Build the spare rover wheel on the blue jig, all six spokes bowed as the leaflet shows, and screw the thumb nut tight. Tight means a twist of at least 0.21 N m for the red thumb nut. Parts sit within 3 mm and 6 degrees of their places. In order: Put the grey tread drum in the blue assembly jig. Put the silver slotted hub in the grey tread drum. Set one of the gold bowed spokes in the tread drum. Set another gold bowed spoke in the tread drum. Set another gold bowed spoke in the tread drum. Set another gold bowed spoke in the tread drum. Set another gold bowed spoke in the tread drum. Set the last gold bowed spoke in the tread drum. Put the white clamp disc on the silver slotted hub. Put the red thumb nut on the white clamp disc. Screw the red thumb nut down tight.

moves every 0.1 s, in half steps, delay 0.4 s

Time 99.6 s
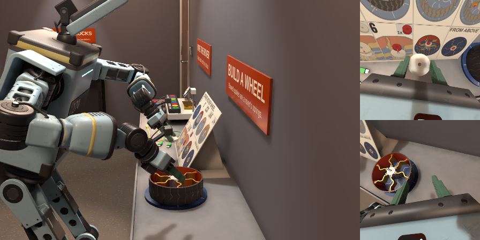C515 R498619532555571545563500423060e404559467 L495629647561579490483500401051e453574726

L507492391500508500500e536508401
L507492393500508500500e528504400
L507492393500508500500e521502402
L509490393498506500500e513498401
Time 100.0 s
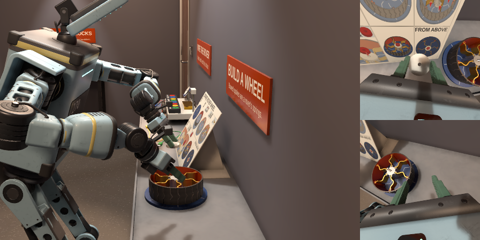C515 R498619532555571545563500423060e404559467 L497627621560579486478500403051e465576705

L507492393498506500500
L507490393500508500500
L505494399500508500500
L506502417
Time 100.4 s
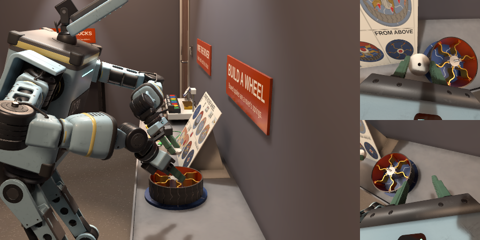C515 R498619532555571545563500423060e404559467 L499626600559579484473501404051e470577683

L505510440498504500500
L503518468
L500520490
L500514498
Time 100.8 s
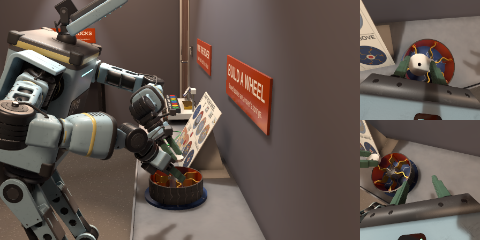C515 R498619532555571545563500423060e404559468 L500625576559579481469501405051e469577663

hold
hold
hold
hold
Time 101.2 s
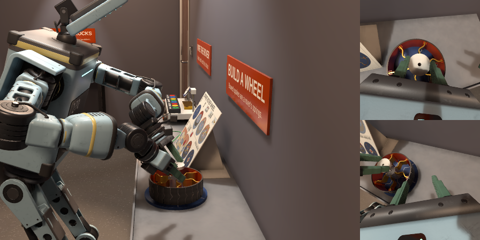C515 R498619532555571545564500423060e404559468 L501628571558579480467500406051e468578659

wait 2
L498502500
L496506499502500500500
L496508499
L498510500
L500510500
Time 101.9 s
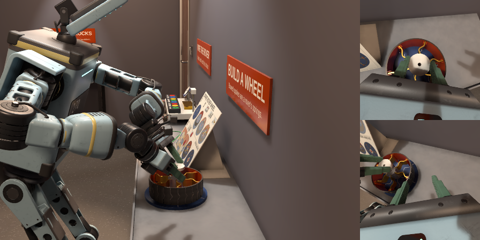C515 R498619532555570545563500423060e404559467 L501628571558579480467500406051e468579659

L500510500
L500510500
L500512502
L500512500
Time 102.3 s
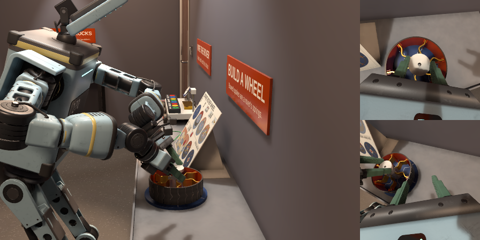C515 R498619532555571545563500423060e404559467 L500631571558579480467501406051e467579659

L500510500
L500510500
L500510500
L500512500
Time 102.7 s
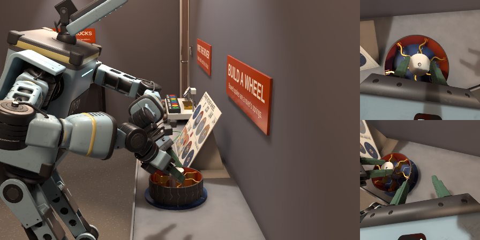C515 R498619532555570545563500423060e404559467 L500633571558579480467501406051e467581659

L500510500
L500510500
L500510500
L500508500
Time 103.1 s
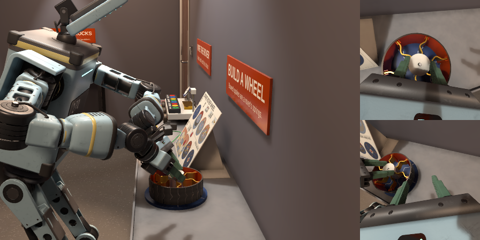C515 R498619532555570545563500423060e404559467 L500636571558579480467501406051e467582658

L500508500
L500508500500500500500
L500500500
hold
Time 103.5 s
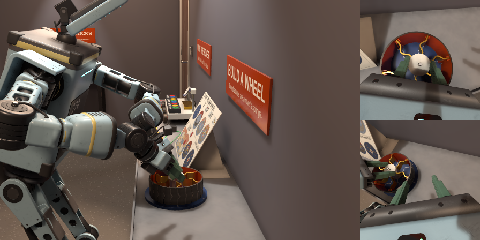C515 R498619532555570545563500423060e404559467 L500636571559579481467501406051e466583658

hold
hold
hold
hold
L502500500500500500517
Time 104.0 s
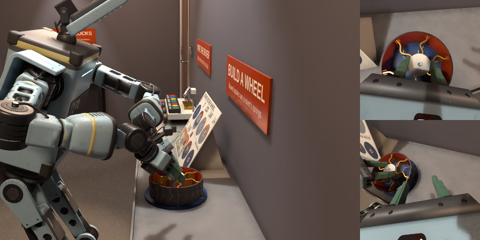C515 R498619532555571545563500423060e404559468 L500636571559579481467501406051e466583658

hold
hold
hold
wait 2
L498478500
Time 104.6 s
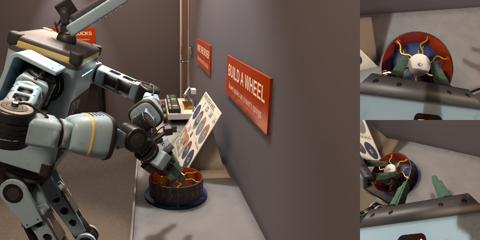C515 R498619532555570545563500423060e404559467 L501636571559579481467501406068e466583658

L499456506
L500444531500494500500
L497446561500490498500
L494468587500486498500
L494494605500482498500
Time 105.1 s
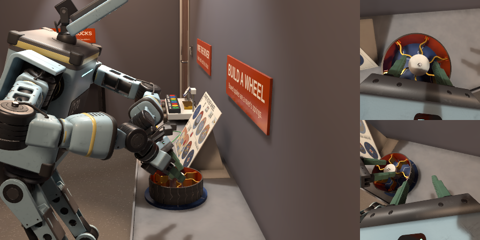C515 R498619532555570545563500423060e404559467 L500630572559579481467501405068e467580659

L494508611500480498500e502504586
L494510613500480498500e496502587
L494510613500480498500e489504588
L494510613500480498497e485504589
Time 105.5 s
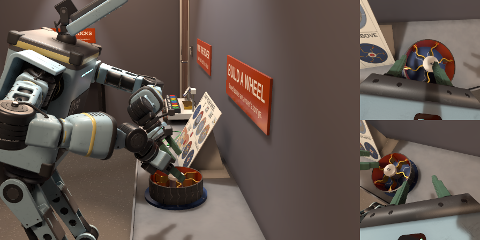C515 R498619532555570545564500423060e404559467 L499625589561578486477501403068e470578673

L492510613500480498500
L492510613502480498500
L493508611502482498500
L493508611500482498500e465492587
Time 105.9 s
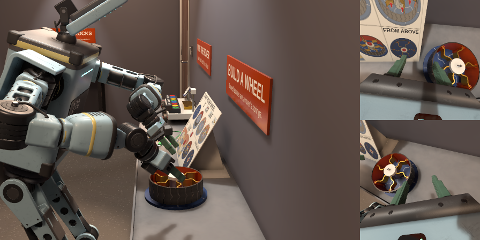C515 R498619532555570545564500423060e404559467 L497626613564577495491501400065e468579693

L493508611500480498500e459490585
L493508611500480498500e453490584
L493508611500480498500e447488583
L493510611500480498500e442486580
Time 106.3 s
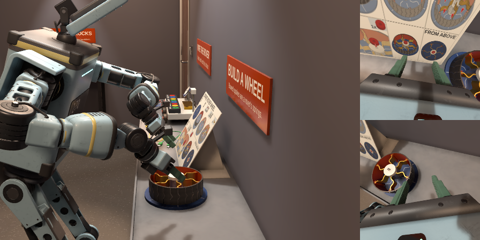C515 R498619532555570545564500423060e404559467 L495628638565576505505502400065e461579712

L493508611500480498500e437484576
L493508611500482498500e432480571
L493508611500482498500e428478566
L493508611500480498497e426476560
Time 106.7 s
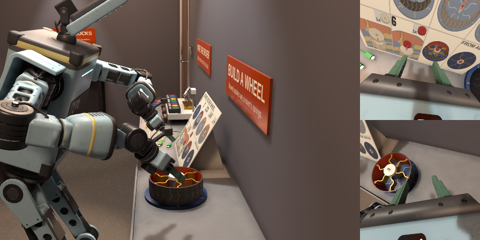C515 R498619532555570545564500423060e404559467 L493630662565575514520501402065e449576730

L494510611500480498500e425476553
L498508612500480498500e427474546
L503510611500480498500e433476537
L509510608501482496500e441476528
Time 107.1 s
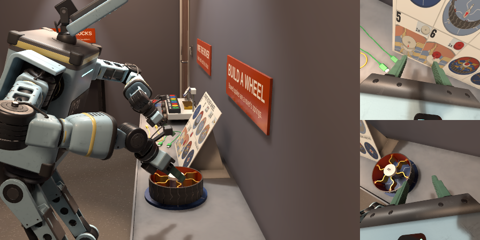C515 R498619532555570545564500423060e404559467 L491632690563573525535501407062e433572745

L516514608500480498500e453480520
L524514607502480498497e466484515
L533514605502480498500
L537516602500480498500
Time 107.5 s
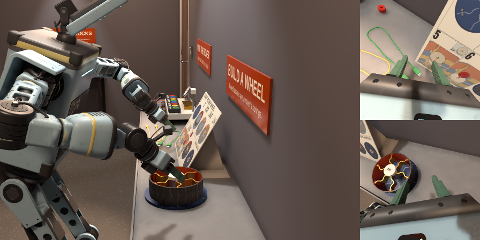C515 R498619532555570545564500423060e404559468 L492634714560572534549500413062e418566753

L544514599500480498500
L547518596500482498500
L552518593502482498500
L554520593502480498497
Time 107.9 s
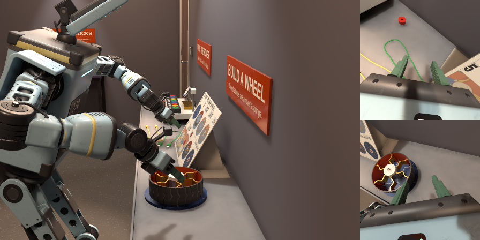C515 R498619532555570545563500423060e404559467 L499637737555571543562500421059e413564755

L556520590500482498500e543510483
L553518585500482498500
L546512573502484498500
L535512557502488498500
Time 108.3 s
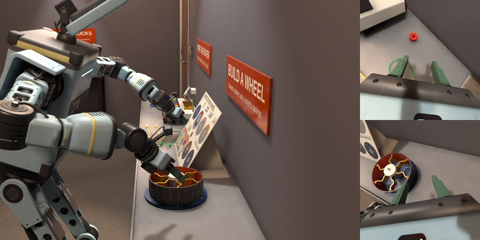C515 R498619532555571545563500423060e404559467 L510642758549570552572501431056e417566753

L525508538500492498500
L515506524
L508502510500498500500
hold
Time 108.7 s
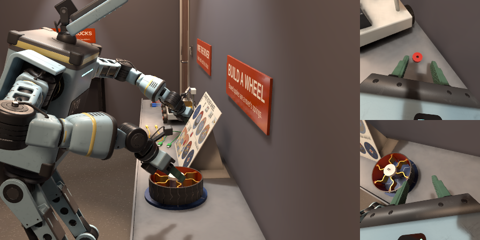C515 R498619532555571545563500423060e404559468 L518644772544569557579500438056e426569749

hold
hold
hold
L500514502500500498493
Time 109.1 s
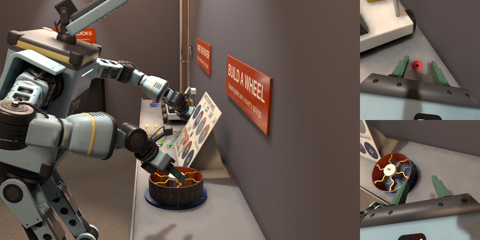C515 R498619532555570545564500423060e404559468 L520645776543569558580500440056e428570748

L499526504502498498490
L499530504
L502526502500500500500
L500522500
L498516500
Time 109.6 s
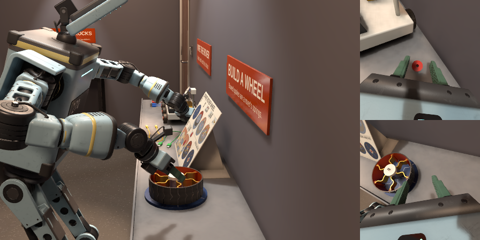C515 R498619532555570545563500423060e404559468 L519647776543568559580500441046e429571747

L500508498
L500502500
hold
L500500502500500500460
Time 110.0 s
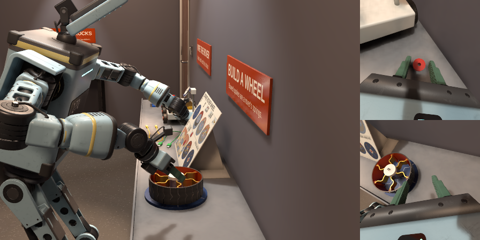C515 R498619532555571545563500423060e404559467 L520652776543568559580500440046e430574746

L500500500500500500460
L500500500500500500460
L500500500500500500490
L500500500500500500490
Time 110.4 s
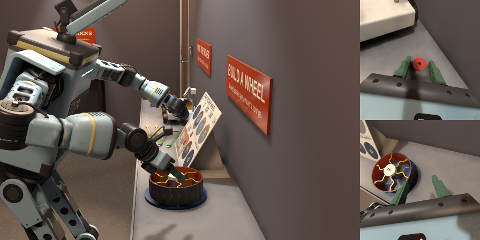C515 R498619532555570545563500423060e404559467 L520652776543568559580500440042e430574746

L500500500500500500490
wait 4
L498478498
L494458490500504500500
L482450468500516502500
L471458445500526502500
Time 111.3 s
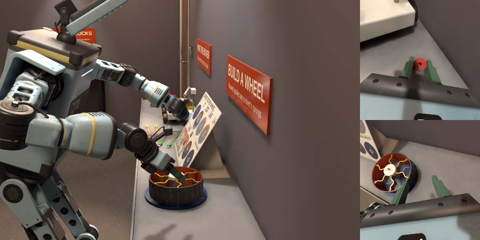C515 R498619532555571545563500423060e404559467 L519652776543568559580500440031e430574746

L464466431498532502500
L461474424497536503500
L458478419499538504500
L458478419500538502500
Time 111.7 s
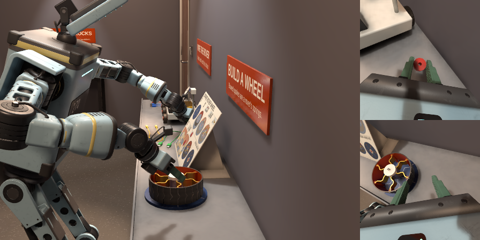C515 R498619532555570545564500423060e404559468 L516643770549569554574501432031e422568751

L458478419497538503500
L458478419497538503500
L456478417499538504500
L457480413500538502500
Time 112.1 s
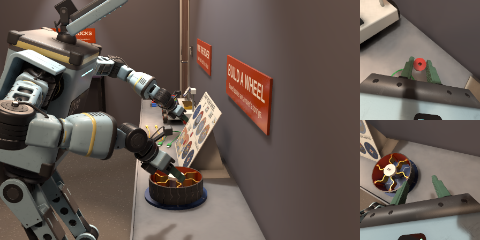C515 R498619532555570545564500423060e404559467 L507638752560571538553501415031e411563756

L461480406498538502500
L465480398498536502500
L472482394498534502500
L478486393500532502500
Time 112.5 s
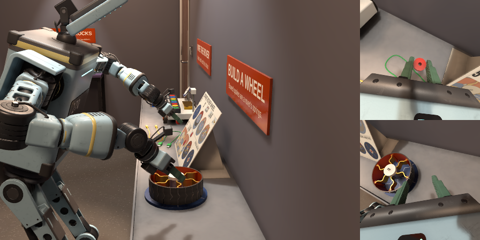C515 R498619532555570545564500423060e404559467 L497633732567573517524501403031e402559758

L485488390500528502500e536510493
L491490388498524500500e554510489
L497490389498522500500e563518483
L501494390500518500500e572526479
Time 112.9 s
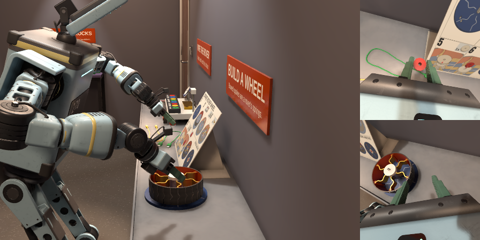C515 R498619532555570545563500423060e404559467 L492629711568573501502500400031e402559758

L505496391500516500500e580530470
L507496391498516498500e584530461
L507496391498516498500e583528455
L505496391498516498500e583528446
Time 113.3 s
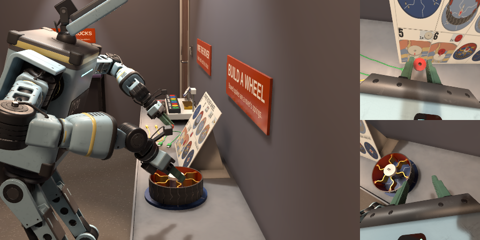C515 R498619532555571545563500423060e404559468 L492627687567573490485500401031e415563754

L507494391498516498500e581526438
L507496391500516500500e580524433
L507494391500516500500e575522426
L507496391498516498500e568520423
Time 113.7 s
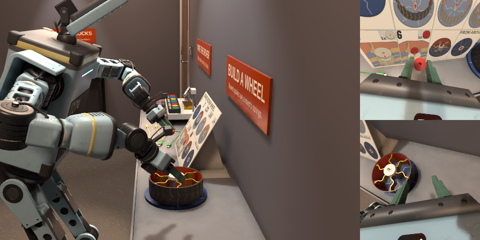C515 R498619532555571545563500423060e404559467 L494626660566572480472499404031e434569745

L507494391498516498500e562516419
L505494391498516498500e557514416
L505494391498516498500e551512413
L505496391498516498500e546510412
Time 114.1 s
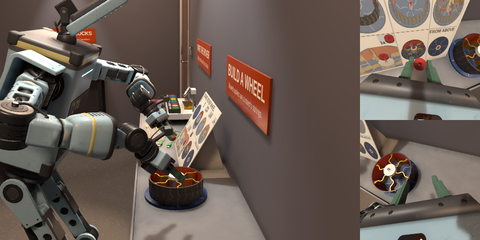C515 R498619532555571545563500423060e404559468 L496626639564572473462499408031e450574729

L505496391498516500500e540506410
L507494391498516500500e532504409
L507494391498516498500e526502409
L505496391500516498500e522500409
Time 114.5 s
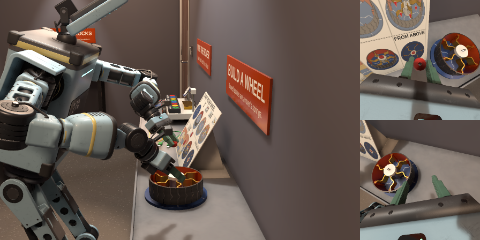C515 R498619532555571545563500423060e404560468 L497625615562570465451500413031e462577710

L505496393500516498500e515500409
L505496399498514498500e510498416
L504504417498512500500e505500431
L503514439498508500500e499506449
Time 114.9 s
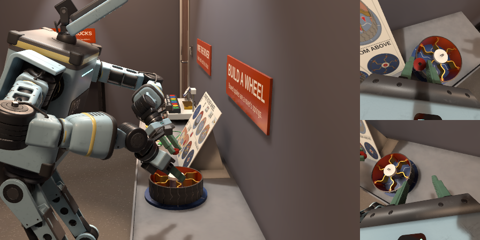C515 R498619532555571545563500423060e404559468 L499624591558570458441500419031e469577690

L501520467498504500500e496512472
L500520490
L500514500500502500500
hold
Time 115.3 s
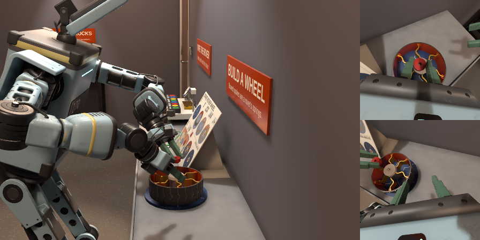C515 R498619532555571545563500423060e404559468 L500624572555569453435500424031e470578675

hold
hold
hold
hold
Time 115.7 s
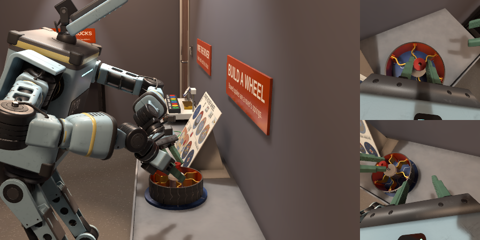C515 R498619532555570545564500423060e404559468 L500627571554569452433500425031e469579674

hold
L498502500
L498506498502500500500
L498510498504500501500
L498510500
L498510500
L500512500
L500512500
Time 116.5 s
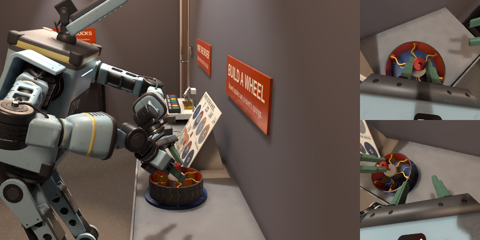C515 R498619532555570545563500423060e404559467 L500629570554570453433501425031e469579673

L500510500
L500510500
L500510500
L500508500
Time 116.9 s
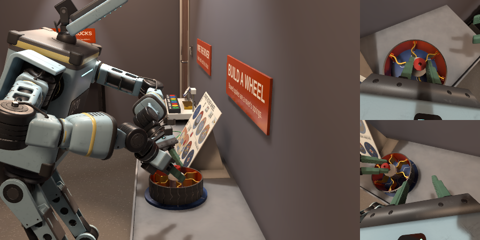C515 R498619532555571545563500423060e404559467 L500631570554570453433501425031e469581672

L500500500
hold
hold
hold
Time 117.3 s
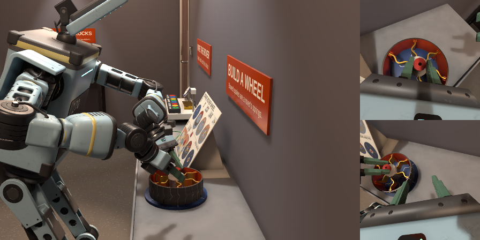C515 R498619532555571545563500423060e404559468 L500632570554570453433501425031e468582672

hold
hold
L500500500500500500513
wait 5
R500502508496494501500 L500480500
